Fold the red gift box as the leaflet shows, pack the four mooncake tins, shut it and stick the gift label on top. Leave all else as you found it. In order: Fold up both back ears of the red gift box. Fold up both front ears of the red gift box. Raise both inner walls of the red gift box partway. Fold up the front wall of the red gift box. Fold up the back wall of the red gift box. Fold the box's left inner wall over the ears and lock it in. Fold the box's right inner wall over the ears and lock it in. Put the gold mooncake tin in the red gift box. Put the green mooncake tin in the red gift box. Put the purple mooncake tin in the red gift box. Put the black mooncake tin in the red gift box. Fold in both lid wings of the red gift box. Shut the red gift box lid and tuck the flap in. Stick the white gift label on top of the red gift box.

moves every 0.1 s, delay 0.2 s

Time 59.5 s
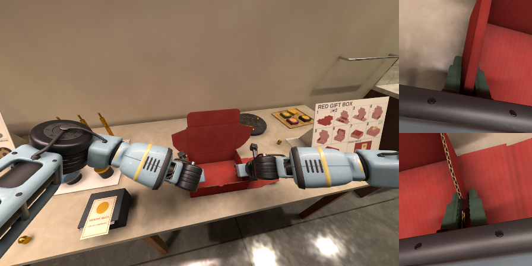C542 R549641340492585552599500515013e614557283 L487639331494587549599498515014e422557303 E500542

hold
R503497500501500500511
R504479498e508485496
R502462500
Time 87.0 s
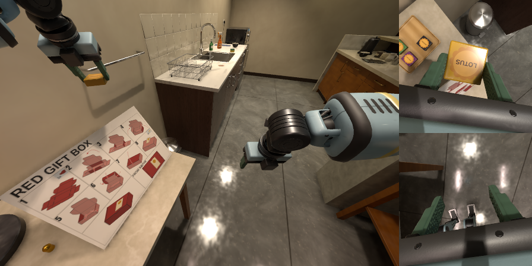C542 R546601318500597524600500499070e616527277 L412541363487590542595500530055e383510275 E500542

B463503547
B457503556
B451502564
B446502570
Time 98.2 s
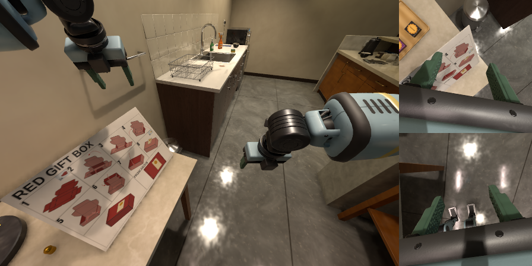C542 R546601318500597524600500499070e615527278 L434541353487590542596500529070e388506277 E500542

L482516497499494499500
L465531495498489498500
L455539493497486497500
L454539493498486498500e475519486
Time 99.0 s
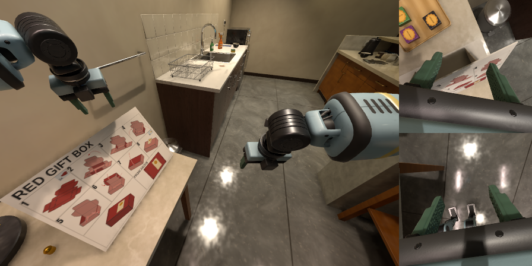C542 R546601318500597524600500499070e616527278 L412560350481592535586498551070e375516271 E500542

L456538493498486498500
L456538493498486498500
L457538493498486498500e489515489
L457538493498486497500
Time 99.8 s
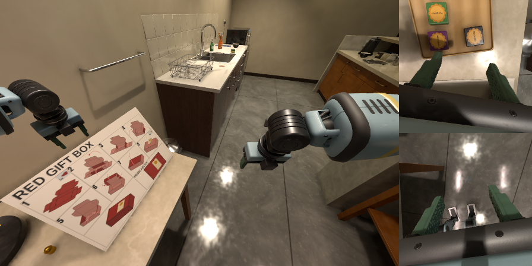C542 R546601318500597524600500499070e616528278 L372596344476596517554498584070e363532262 E500542

L457538493498486498500e500511502
L460535494498487498500
L475521496499492499500
L492507498
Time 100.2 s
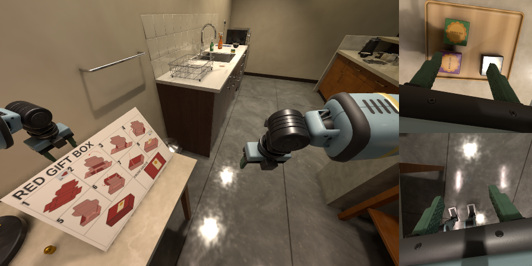C542 R546601318500597524600500499070e616528278 L356610341477597510538500592070e362539261 E500542

hold
hold
L495520499
L490539497500499500500
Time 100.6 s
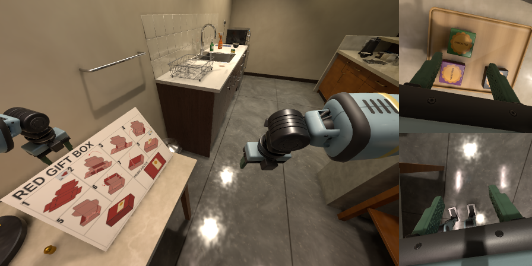C542 R546601318500597525600500499070e615528278 L349616340477597508532500595070e362541262 E500542

L489543497
L491534500
L494527501
L496522501e505509507
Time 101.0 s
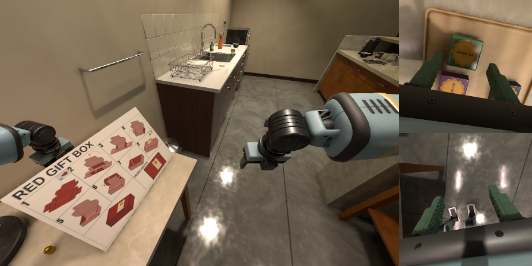C542 R546601318500597524600500499070e616528278 L346630339477597507531500595070e364546264 E500542

L497513500e503504505
Le501500502
hold
hold
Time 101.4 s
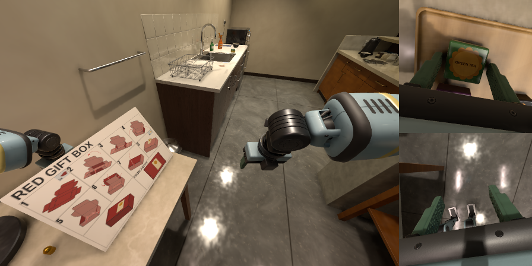C542 R546601318500597524600500499070e616527278 L344637339477597507531500595070e365550267 E500542

L500500501500500500479
hold
L500500500
hold
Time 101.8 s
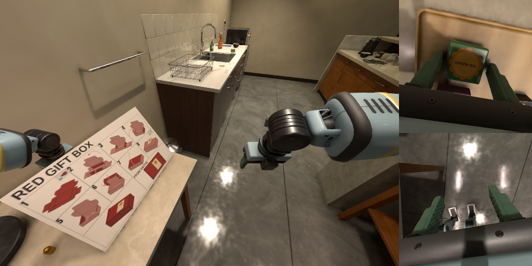C542 R546601318500597524600500499070e616527278 L344637339477597507531500595062e366549267 E500542

hold
L500500500500500500493
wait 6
L500481500
L500462501
L503452503500502500500
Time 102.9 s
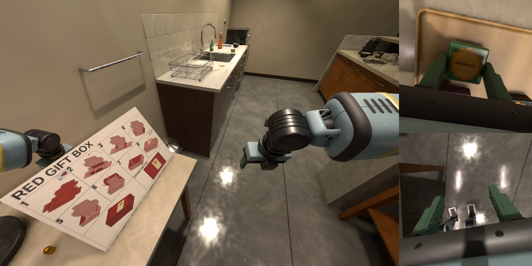C542 R546601318500597524600500499070e616527278 L344637339477597507531501595055e366549267 E500542

L507452506500504500500e497480494
L513450511500506500500
L517449515500507500500
L518450516499508500500
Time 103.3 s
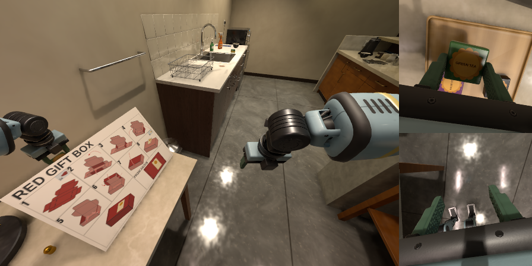C542 R546601318500597525600500499070e616528278 L346617341477597509535500594055e363543263 E500542

L518449517500509500500
L518450517500509500500e509481510
L518449517500509500500e512478512
L519449517500509500500e514479513
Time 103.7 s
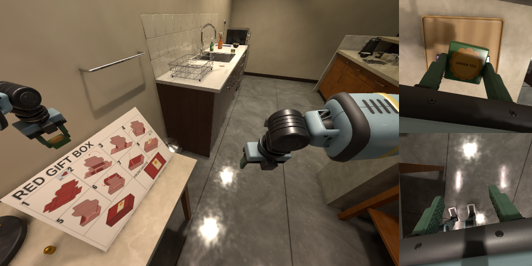C542 R546601318500597524600500499070e615527278 L354595348479597511546500589055e365535265 E500542

L519448517500509501500e516479514
L519451517500509501500e518481516
L519449517500509500500e521480516
L522450516500510500500e523480516
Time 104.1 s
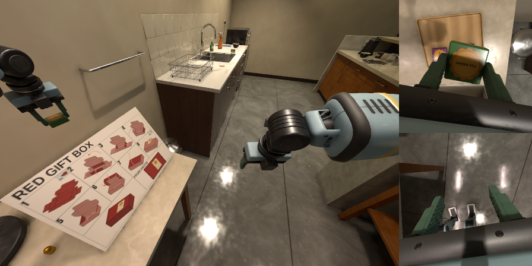C542 R546601318500597524600500499070e616527278 L362573355480597514558500582055e371526270 E500542

L525453515500512500500e525480517
L531455513500514500500
L537460510500517501500
L545471505500521501500
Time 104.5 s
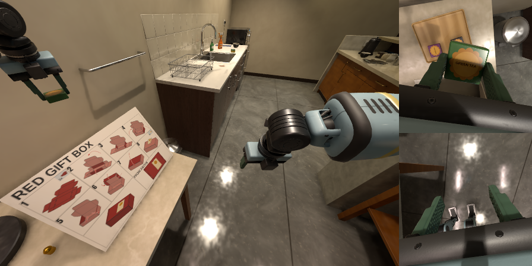C542 R546601318500597524600500499070e616527278 L372552362483597517570500571055e380518277 E500542

L551482500500524500500
L554493495500525499500e500493496
L552498493500524499500e499494496
L533500495500516500500
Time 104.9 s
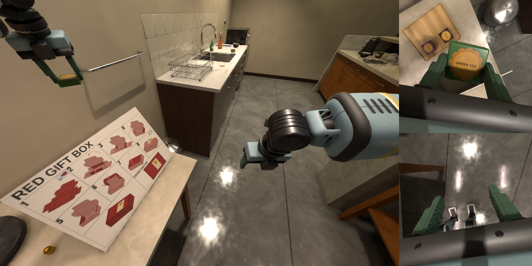C542 R546601318500597524600500499070e615527278 L389542363487597521587501549055e386512279 E500542

L512500498
hold
hold
hold
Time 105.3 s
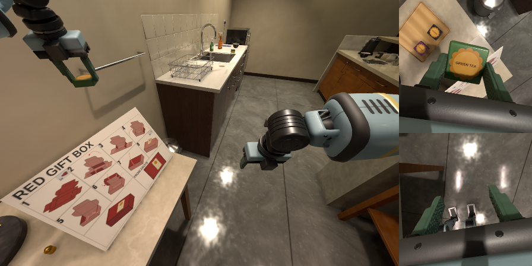C542 R546601318500597524600500499070e615528278 L403541361493597523596501527055e386511278 E500542

hold
B498500503
B493500510
B485500520
B477501532
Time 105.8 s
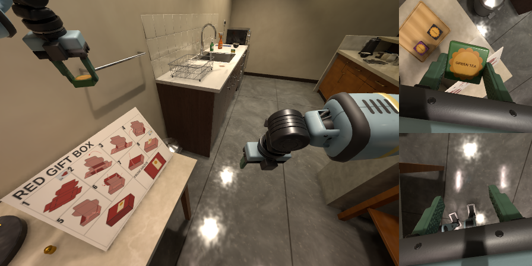C542 R546601318500597524600500499070e615528278 L403541361493597523596500528055e386511278 E500542

B469501542
B462500552
B457499560
B452499567
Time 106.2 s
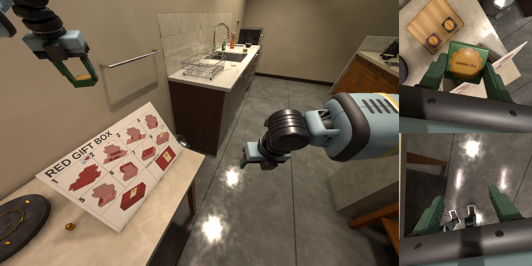C542 R546601318500597524600500499070e615527278 L403542361493597523596500528055e386511278 E500542

B448499572
B445499576
B443498579
B443498580
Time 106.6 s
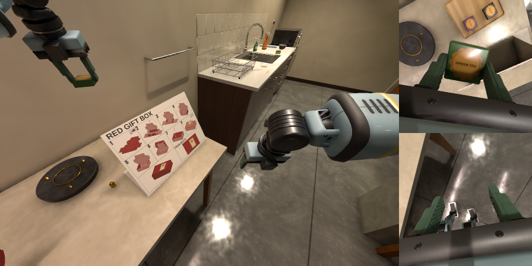C542 R546601318500597524600500499070e615527278 L403542361493597523596500528055e386511278 E500542

B443498580
B444498578
B447499573
B451499568
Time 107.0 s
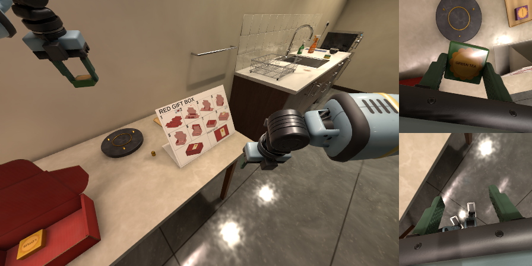C542 R546601318500597524600500499070e616528278 L403541361493597523596500528055e386511278 E500542

B456499561
L502500502 B462499553
B469500544
B476501535
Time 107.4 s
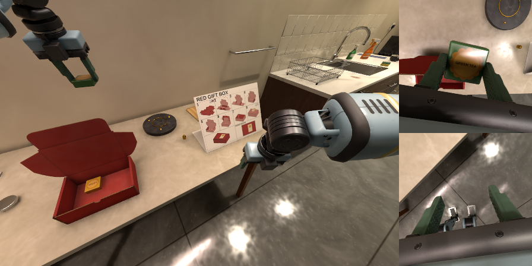C542 R547601318500597524600500499070e614528279 L403541362493597524596500528055e385511274 E500542

B484501524
B491500512
hold
hold
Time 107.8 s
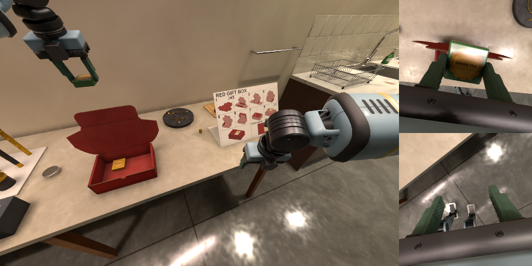C542 R546601318500597525600500499070e616528279 L404541362493597524596500528055e387511279 E500542

hold
hold
hold
hold
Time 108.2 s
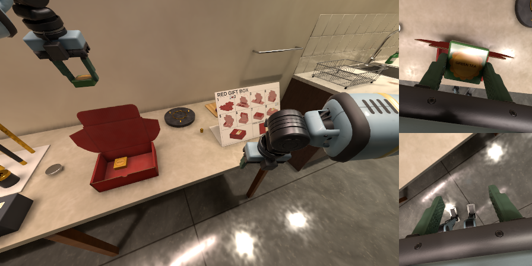C542 R546601318500597524600500499070e615528278 L403541362493597523596500528055e386511278 E500542

hold
hold
hold
L522502492
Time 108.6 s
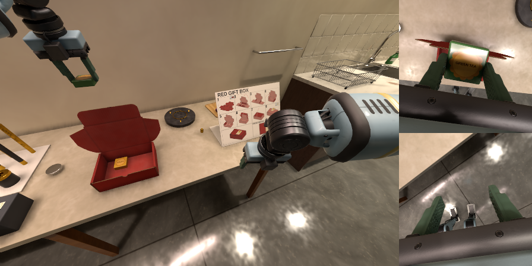C542 R546601318500597524600500499070e615528278 L403541362493597523596500528055e386511278 E500542

L541508486500499500500
L539524487
L525543491e492512500
L513555495499500499500e490517501
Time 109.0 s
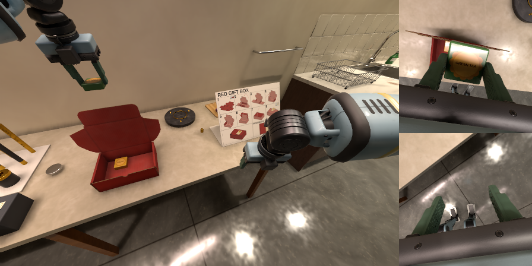C542 R546601318500597524600500499070e616528278 L412543359492597524596501528055e386511278 E500542

L507556497e490519501
L504555498500500499500e491520502
L503557498e493521503
L503555499
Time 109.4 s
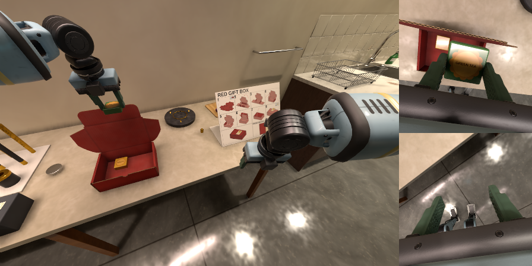C542 R546601318500597525600500499070e616528278 L419563356493597523596500529055e383517279 E500542

L502556499
L502555499
L502556499e501522507
L502556499e503520507
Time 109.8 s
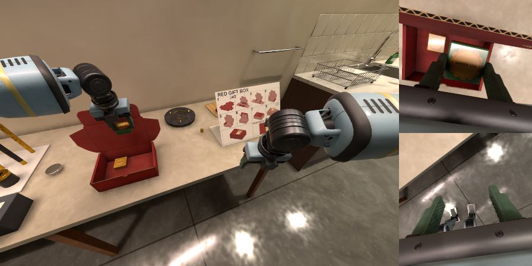C542 R546601318500597525600500499070e616527278 L421590356493597523596500529055e381526280 E500542

L502555499e504520507
L501553499
L501550499
L501546500500500499500
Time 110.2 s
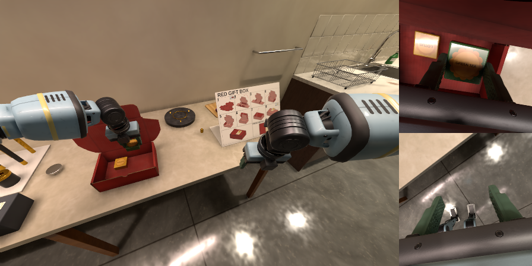C542 R546602318500597525600500499070e615528278 L421612356493597523596500529055e382536284 E500542

L501543499e507519506
L500534500
L500524500
L500512500
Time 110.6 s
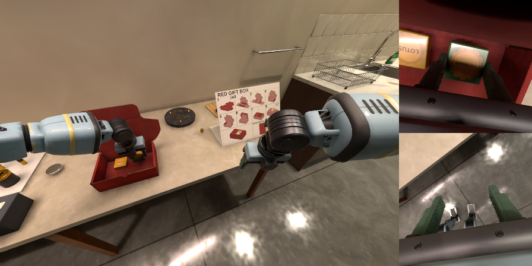C542 R546601318500597524600500499070e616528278 L422634355493597523596500528055e384546287 E500542

hold
hold
hold
L499502500500499500515
hold
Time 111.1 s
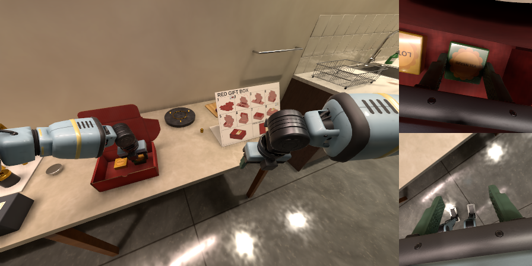C542 R546601318500597525600500499070e615528278 L422638356493597523596500528055e386549288 E500542

L499501500500500500500
L500499500
hold
hold
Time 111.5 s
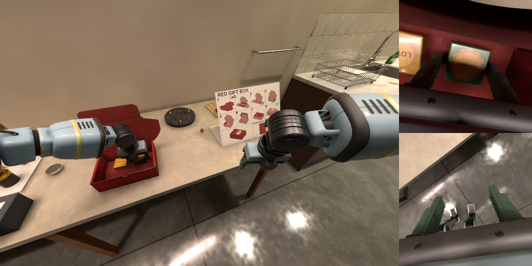C542 R546601318500597524600500499070e615528278 L421639355493597523596500529070e386549288 E500542

hold
L500477500
L500453500
L500441501e491470492
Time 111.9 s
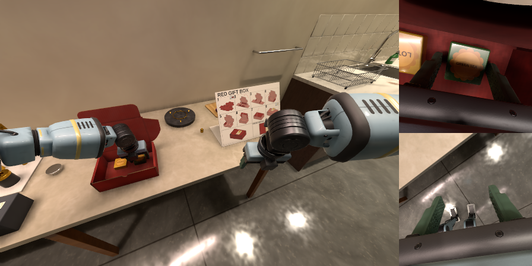C542 R546601318500597524600500499070e615528278 L421638355493597523596500529070e386549288 E500542

L500443500e493471492
L500443500e494474492
L500444500e496474492
L500444500
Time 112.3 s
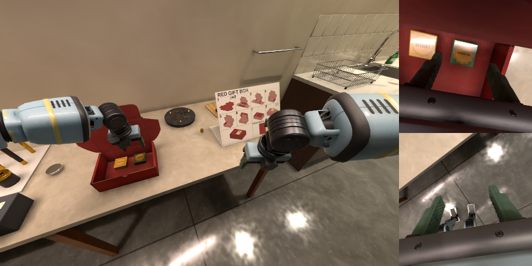C542 R546601318500597524600500499070e615528278 L421617356493597523596500529070e382538285 E500542

L500443501
L500444501500500501500
L500443501e504478495
L500443501e506476496
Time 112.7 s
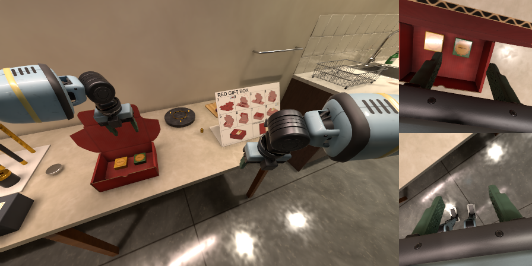C542 R546601318500597524600500499070e615528278 L421589356493597523596500529070e380528281 E500542

L500444501e507475495
L500446500
L500441501
L500444500
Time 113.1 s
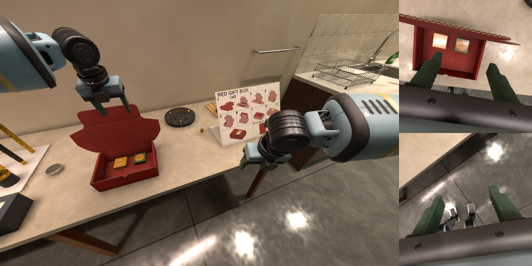C542 R546601318500597524600500499070e615528278 L421565355493597523596500529070e382518279 E500542

L500448500
L500467501e511485500
L500489500
hold
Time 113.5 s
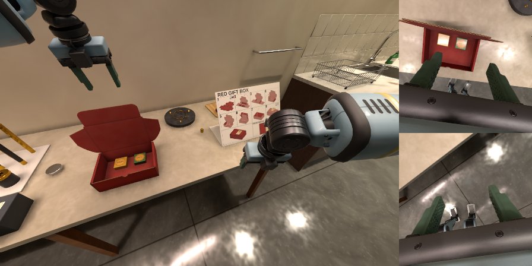C542 R546601318500597524600500499070e615527278 L421542355493597523596500529070e387510279 E500542

hold
L499500501
hold
B502499497
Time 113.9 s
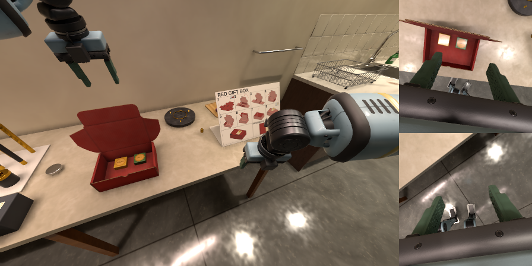C542 R546601318500597524600500499070e616528278 L422541355493597523596500529070e389508278 E500542

B509498489
B518496476
B528493463
B536489452
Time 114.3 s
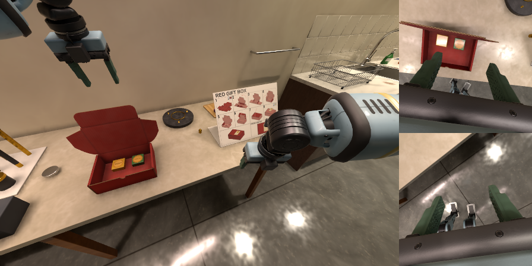C542 R546601318500597525600500499070e616528279 L421541356493597523596500529070e389508279 E500542

B544487443
B549485435
B553484428
B557482424
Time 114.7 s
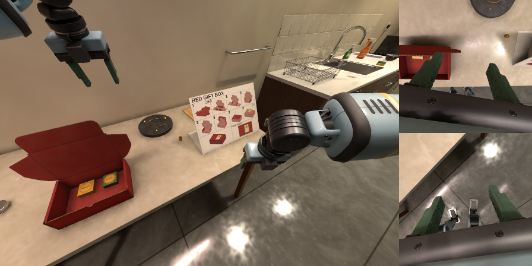C542 R546601318500597525600500499070e613528278 L421541356493597523596500529070e386508273 E500542

B558482422
B558481422
B556482424
B553484429
